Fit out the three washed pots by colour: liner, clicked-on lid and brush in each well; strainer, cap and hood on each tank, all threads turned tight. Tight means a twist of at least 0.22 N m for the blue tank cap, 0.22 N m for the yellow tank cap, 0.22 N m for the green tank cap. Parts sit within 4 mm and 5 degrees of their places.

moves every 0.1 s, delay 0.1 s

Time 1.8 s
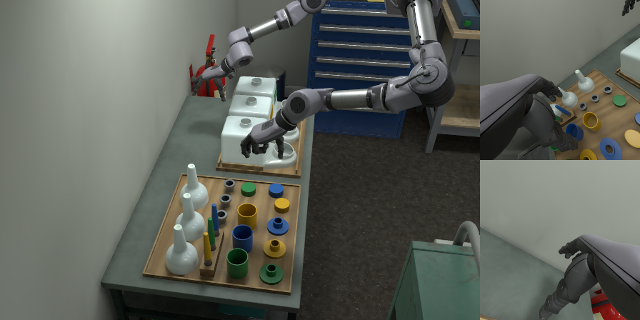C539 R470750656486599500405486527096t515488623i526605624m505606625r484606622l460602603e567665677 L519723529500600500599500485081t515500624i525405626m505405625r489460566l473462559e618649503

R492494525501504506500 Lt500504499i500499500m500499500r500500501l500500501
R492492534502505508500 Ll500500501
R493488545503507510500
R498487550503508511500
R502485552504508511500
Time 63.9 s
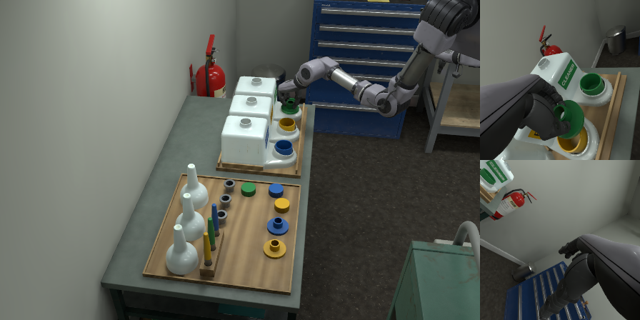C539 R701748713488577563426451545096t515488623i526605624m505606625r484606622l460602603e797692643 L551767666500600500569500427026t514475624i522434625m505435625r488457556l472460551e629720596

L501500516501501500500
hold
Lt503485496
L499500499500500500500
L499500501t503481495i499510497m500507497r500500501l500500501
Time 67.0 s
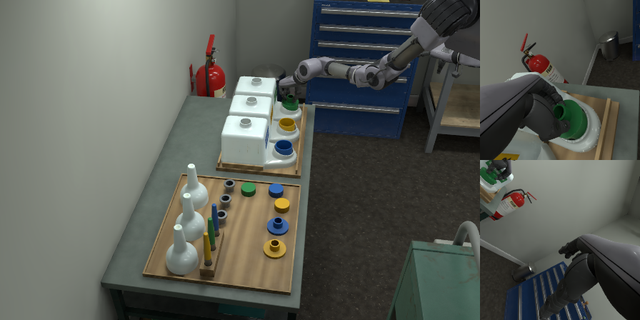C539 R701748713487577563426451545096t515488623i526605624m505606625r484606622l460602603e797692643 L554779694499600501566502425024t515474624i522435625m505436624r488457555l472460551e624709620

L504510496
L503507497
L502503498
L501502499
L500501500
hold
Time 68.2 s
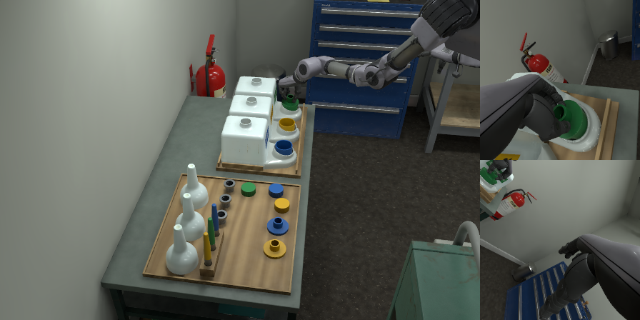C539 R701748713488577563426451545096t515488623i526605624m505606625r484606622l460602603e797692643 L554779694500600500566500425027t515476624i522434626m505435625r488457555l472460550e624708620

Lt500499500i500499500m500499500
Lt500500499i500499500m500499500
Lt500504500i500495500m500495500r500500501
Lt500507500i501491500m500490500r500502505l500501504
Li501490500r500501505l501503505
Lt500503500i501491499m500496500r500501505l501502506
Lr500501505l500501505
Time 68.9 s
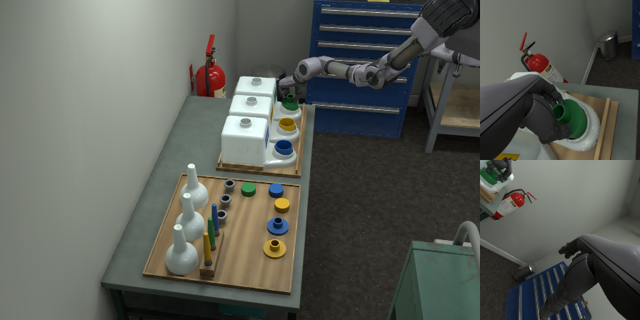C539 R701748713488577563426451546096t515488623i526605624m505606625r484606622l460602603e797692643 L554779694500600500566500425042t515482624i523425626m505425625r488458559l473461554e624708620

Lr500501505l500500504
Li500503500r500501504
Lt500499501i500504501
hold
hold
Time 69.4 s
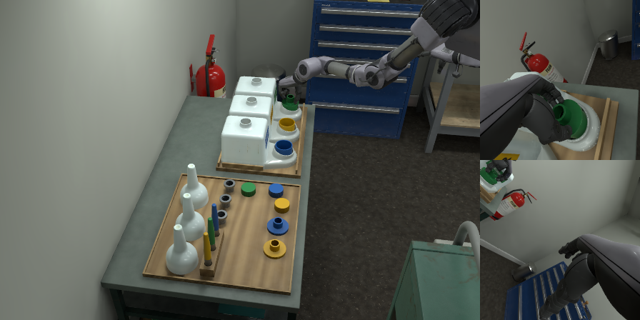C539 R701748713488577563426451546096t515488623i526605624m505606625r484606622l460602603e797692643 L554779694500600500566500425044t515482624i523423625m505424625r489460566l473462559e624708620

Li500501500
L500495500t500502500i500498500m500498500
L500485500t500503500
L500475497m500498500
L500470492t500501500
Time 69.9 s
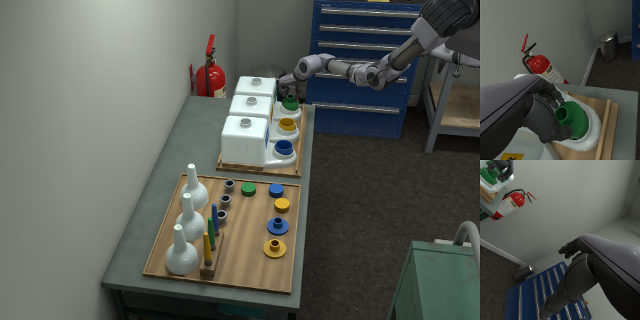C539 R701748713488577563426451546096t515488623i526605624m505606625r484606622l460602603e797692643 L554775694500600500566500425046t515484625i523422625m505423625r489460566l473462559e624709620

L499473480500498500500
L498483466500495500500
L497493452500492500500
L496499446500489500500
L494502443499486500500
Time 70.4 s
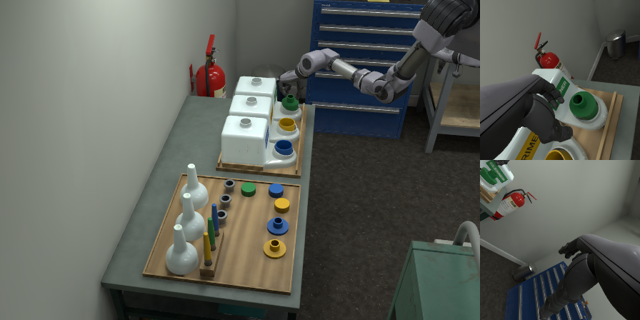C539 R701748713488577563426451546096t515488623i526605624m505606625r484606622l460602603e797692643 L553766678500600501572501430047t515485625i523422625m505422625r489460566l473462559e630716609

L493505444499485500500
L493506445500485500500
L493507443500484500500
L492507443500484499500
L492507443499484499500
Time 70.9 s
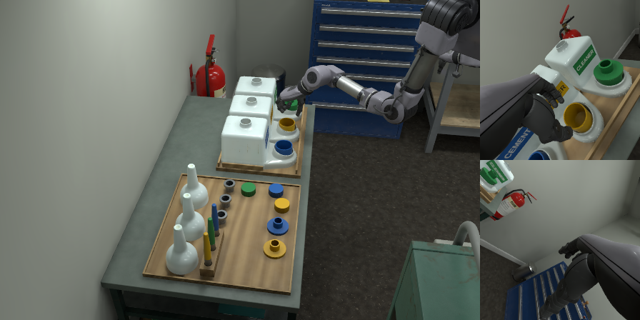C539 R701748713487577563426451546096t515488623i526605624m505606625r484606622l460602603e798692644 L550768649500600501588501452047t515485625i523422625m505422625r489460566l473462559e634722587

L491507444499484500500
L492508443499484500500
L492508443500484500500
L492507445500484500500
L491507445500484500500
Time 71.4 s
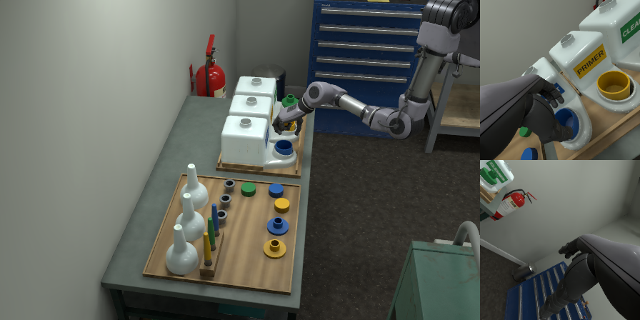C539 R701748713487577563426451546096t515488623i526605624m505606625r484606622l460602603e798692644 L546772620500600500598500479047t515485625i523422625m505422625r489460566l473462559e632722564

L491507445500484500500
L491508443499484500500
L492508444499485500500
L492507444499485500500
L491507443500484500500
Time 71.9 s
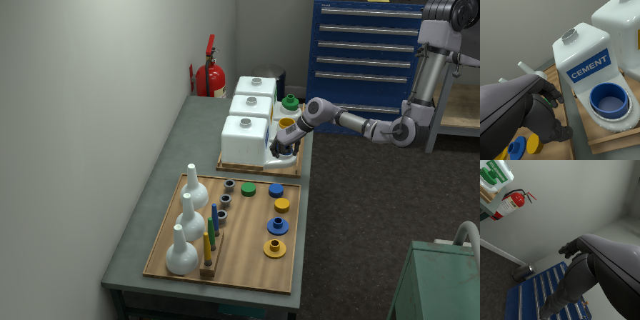C539 R701748713487577563426451545096t515488623i526605624m505606625r484606622l460602603e798692643 L542776592500600500600500506047t515485625i523422625m505422625r489460566l473462559e628715542

L491507444500484500500
L491507444500484500500
L491507444499484500500
L491507443499484500500
L491507445500484501500
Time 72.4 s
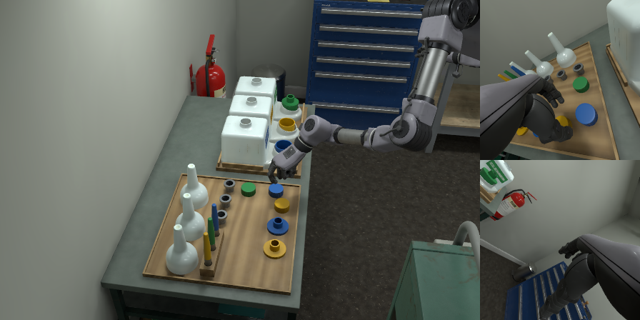C539 R701748713487577563426451546096t515488623i526605624m505606625r484606622l460602603e798692644 L537779563500600500594500534047t515485625i523422625m505422625r489460566l473462559e622703525

L491507443500484501500
L491507443499484500500
L491506444499484500500
L491506443500484500500
L492506444500486500500
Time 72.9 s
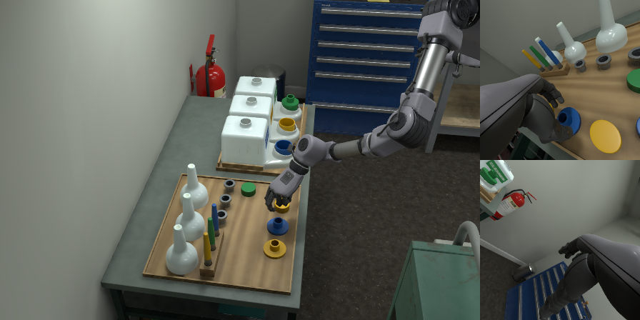C539 R701748713487577563426451545096t515488623i526605624m505606625r484606622l460602603e798692643 L533783534500600500581500559047t515485625i523422625m505422625r489460566l473462559e617693517

L492506446499488500500
L491506447499491500500
L492505455500494500500
L495504466
L497502479
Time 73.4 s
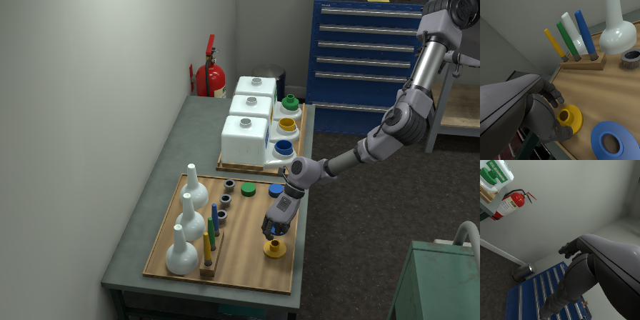C539 R701748713487577563426451545096t515488623i526605624m505606625r484606622l460602603e797692643 L529786508500600501569499572047t515485625i523422625m505422625r489460566l473462559e613689516

hold
hold
L500500500
hold
L500504500t500498500i500501500
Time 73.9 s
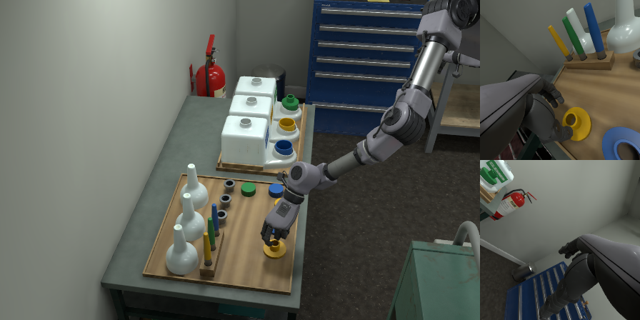C539 R701748713488577563426451545096t515488623i526605624m505606625r484606622l460602603e797692643 L528786504500600500569500572047t515485625i523422625m505422625r489460566l473462559e612689516

L500511501t501492499i500503500m500503500r500500499
L500518501t500498500i500501500m500501500r500501500
L501523500t500495500i500503500m500502500r500501500
L500523500t500502500i500501500r500500501
L500519500
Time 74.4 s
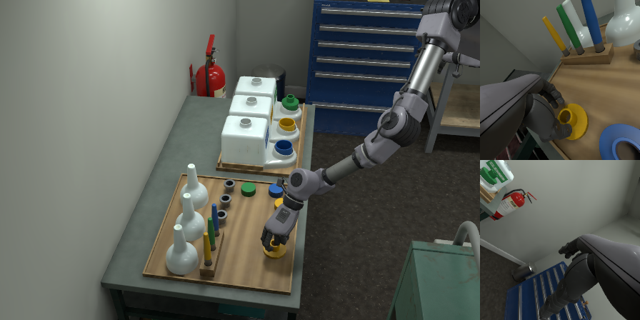C539 R701748713488577563426451546096t515488623i526605624m505606625r484606622l460602603e797692643 L528794504500600500569500572040t515479625i523425625m505424625r489461566l473462559e612696523

L500512501
hold
hold
L500500499
hold
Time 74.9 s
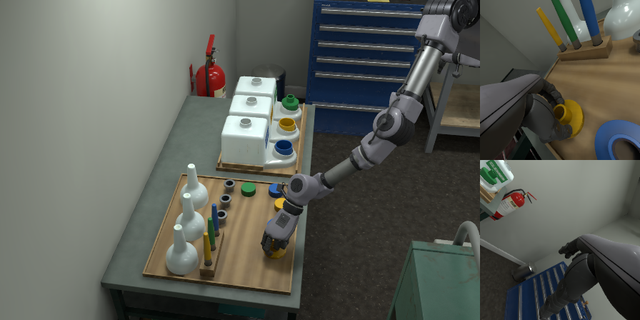C539 R701748713488577563426451546096t515488623i526605624m505606625r484606622l460602603e797692643 L528798504500600500570500572042t515482624i523425625m505425625r489460567l473462559e611701530

hold
Lt500497500i500504500m500503500
Lt500495500i500505500m500505500
Li499505500
Lt500496500i499505500m500505500
Lt500496500i499505500m500505500
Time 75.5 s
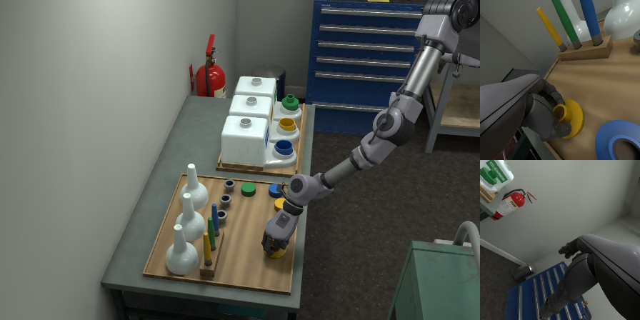C539 R701748713488577563426451546096t515488623i526605624m505606625r484606622l460602603e797692643 L528798504500600500569500572033t515478624i523430625m505429625r489460567l473462559e611701530

Lt500496500i499506500m500505500
Lt500501500i500501500m500505500
Lm500505500
Lt500495499i500504499m500501500r500500499
Lt501487498i499507499m500501499r500500497l500500498
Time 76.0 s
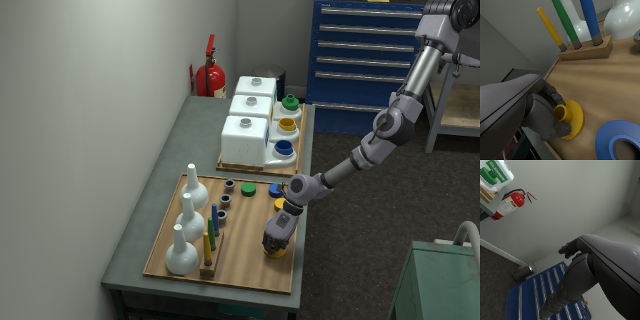C539 R701748713488577563426451545096t515488623i526605624m505606625r484606622l460602603e797692643 L528798504500600500569500572029t515478625i522433626m505436626r489460567l473462559e611701530

Lt501486497i499507498m500502498
Lr500500497l500500497
L500494500i499508498m500505498r500500497
L500484501r500500497l500500498
L500473507r500500497l500500498
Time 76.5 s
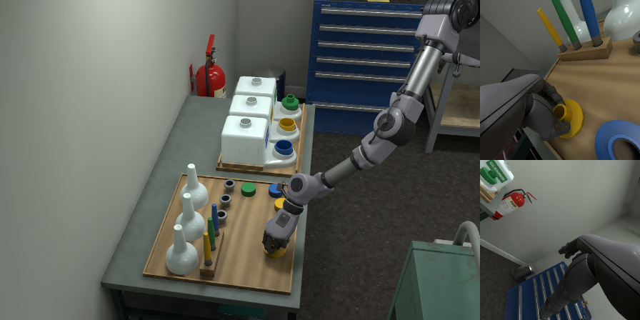C539 R701748713488577563426451545096t515488623i526605624m505606625r484606622l460602603e797692643 L528797504500600500569500572026t515475624i522434626m505435625r489460562l473462556e612700529

L501465520t501487498i499509498r500500497l500500498
L504465535500500500500t501485497l500499498
L506470545t502484496i499510497m500506498r500499497l500499498
L507477552l500499498
L507482556l500499498
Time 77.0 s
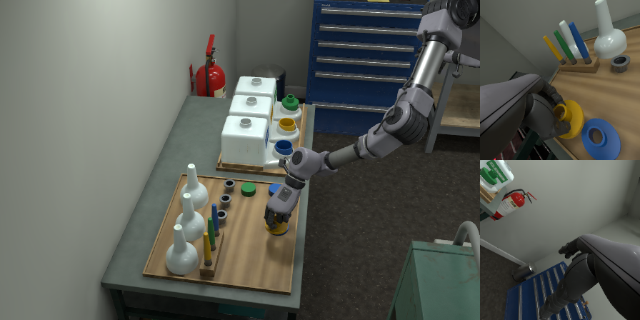C539 R701748713488577563426451545096t515488623i526605624m505606625r484606622l460602603e797692643 L530781519499600499569501572026t515475624i522434626m505435625r488459557l473462553e613687514

L507487556r500499499
L507489556
L507491556
L507492556
L507493556
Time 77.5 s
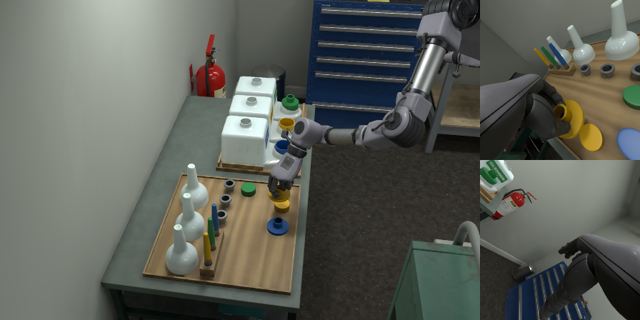C539 R701748713488577563426451546096t515488623i526605624m505606625r484606622l460602603e797692643 L534774547500600500569501572026t515475624i522434626m505435625r488458556l472461551e614694520

L507493557
L507495557
L508496557
L508496557
L508496557
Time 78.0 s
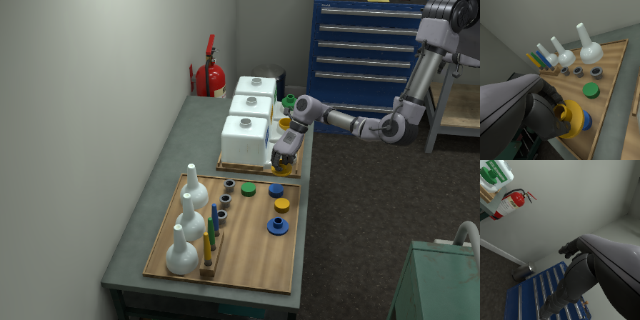C539 R701748713488577563426451546096t515488623i526605624m505606625r484606622l460602603e797692643 L537771577500600500569500572026t515475624i522434626m505435625r488458556l472461551e620712542

L507497555
L507497556
L508497557
L508496556
L508496557
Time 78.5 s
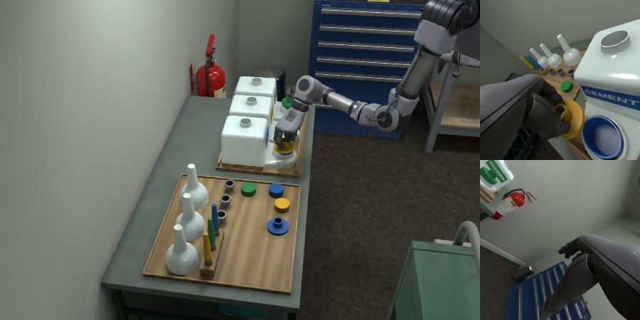C539 R701748713488577563426451546096t515488623i526605624m505606625r484606622l460602603e797692643 L541769606500600500569500572026t515475624i522434626m505435625r488458556l472461551e624721571

L507496557
L508497556
L508497553
L507497545
L504497536
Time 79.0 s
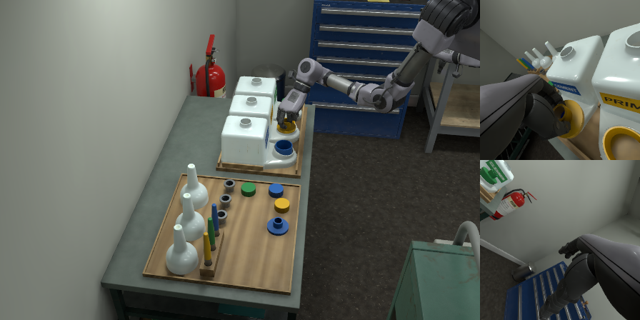C539 R701748713488577563426451546096t515488623i526605624m505606625r484606622l460602603e797692643 L545768634500600500569500572026t515475624i522434626m505435625r488458556l472461551e626718598

L503499522
L501500509
hold
hold
hold
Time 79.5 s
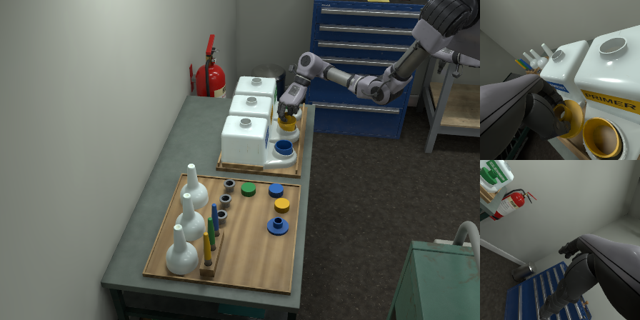C539 R701748713488577563426451546096t515488623i526605624m505606625r484606622l460602603e797692643 L546767642500600500569500572026t515475624i522434626m505435625r488458556l472461551e626716607

hold
hold
L500500499
hold
L500500499
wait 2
L501501509t504475492i499515495m500510496r500499500l500499500
L502503520t505462484i498522492m500516493
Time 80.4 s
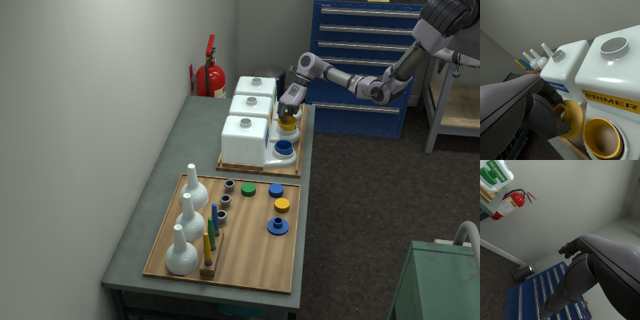C539 R701748713488577563426451545096t515488623i526605624m505606625r484606622l460602603e797692643 L546767641500600500569500572026t515475624i522434626m505435625r488458556l472461551e626716606

L504507531t505460482i498523491m500517492
L504511534i498524491
L503514525
L502514512t506461483
L501514502
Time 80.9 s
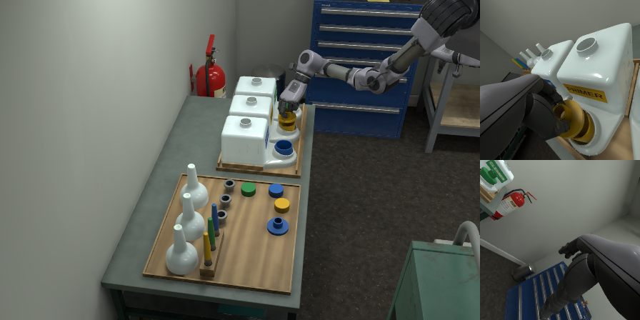C539 R701748713488577563426451545096t515488623i526605624m505606625r484606622l460602603e797692643 L547771654500600500569500572024t515474624i522434626m505436625r488457556l472460551e624710617

L500513500
L499511500
L499509500
L500506500
hold
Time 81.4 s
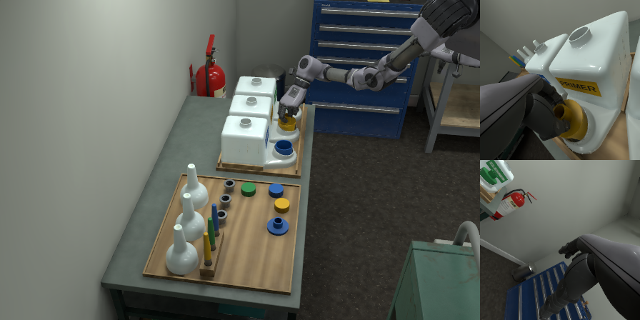C539 R701748713488577563426451546096t515488623i526605624m505606625r484606622l460602603e797692643 L547777655500600500569500572024t515474624i522434626m505436625r488457556l472460551e622709618

hold
hold
L501495499
L501486498
L500478496
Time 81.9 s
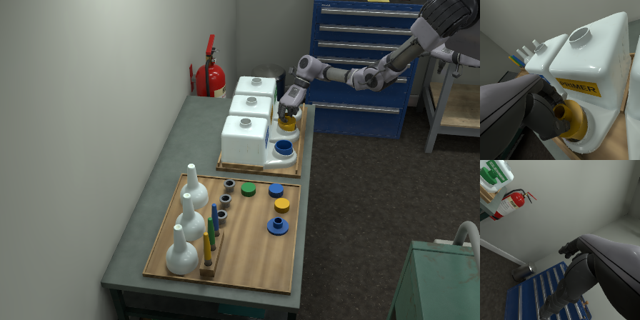C539 R701748713488577563426451546096t515488623i526605624m505606625r484606622l460602603e797692643 L547776655500600500569500572024t515474624i522434626m505436625r488457556l472460551e622709618

L499477490
L497482479
L496488470
L496495470
L498498477
